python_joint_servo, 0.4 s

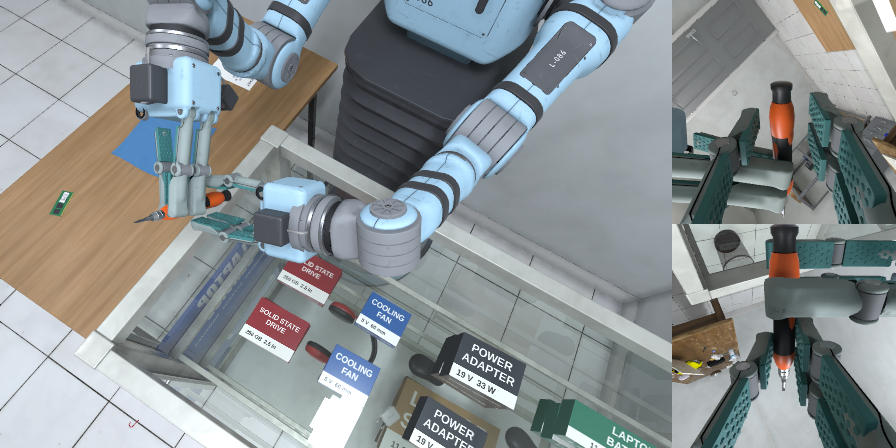R joints 60 1 92 26 -97 17, 614 -121 1204, 73 42 -54, -19 88 43, 17. L joints 73 -12 39 57 -82 -15, 585 -103 1169, 15 -91 -39, 62 39 -68, 40. Torso joints 387. Camera 714 111 1600, -39 -15 -91, -51 86 8
right.servo_j([1.043, 0.017, 1.607, 0.450, -1.699, 0.294])
right.gripper.move(0.017)
left.servo_j([1.267, -0.214, 0.677, 1.003, -1.426, -0.256])
left.gripper.move(0.040)
torso.move(0.387)

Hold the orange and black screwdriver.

right.gripper.move(0.009)
left.servo_j([1.270, -0.212, 0.670, 1.006, -1.426, -0.259])
left.gripper.move(0.000)
